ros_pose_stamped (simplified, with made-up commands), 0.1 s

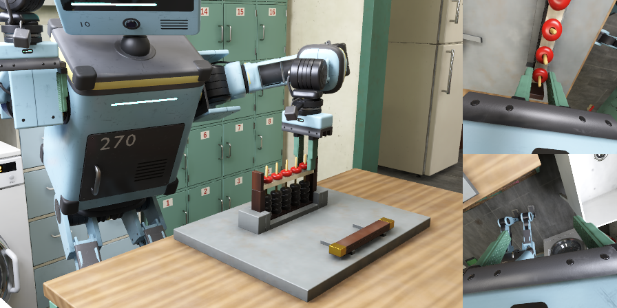R 314 -296 300, 0 0 -100, 0 -100 0, 110. L 445 276 135, 0 0 -100, -98 -20 0, 25. Base. Camera 1325 -510 476, -81 53 -26, 55 84 1
right_pose: {position: {x: 0.3144, y: -0.2962, z: 0.3000}, orientation: {x: 1.000, y: 0.000, z: 0.000, w: 0.000}}
right_gripper: {position: 0.1100}
left_pose: {position: {x: 0.4448, y: 0.2758, z: 0.1353}, orientation: {x: -0.774, y: 0.633, z: -0.001, w: 0.002}}
left_gripper: {position: 0.0252}
base: {forward: 0.0000, left: 0.0000, turn_left: 0.000}

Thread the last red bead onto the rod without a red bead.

right_pose: {position: {x: 0.3144, y: -0.2964, z: 0.2999}, orientation: {x: 1.000, y: 0.000, z: 0.000, w: 0.000}}
left_pose: {position: {x: 0.4452, y: 0.2759, z: 0.1335}, orientation: {x: -0.775, y: 0.632, z: -0.002, w: 0.002}}
left_gripper: {position: 0.0217}
base: {forward: -0.0001, left: 0.0002, turn_left: 0.000}
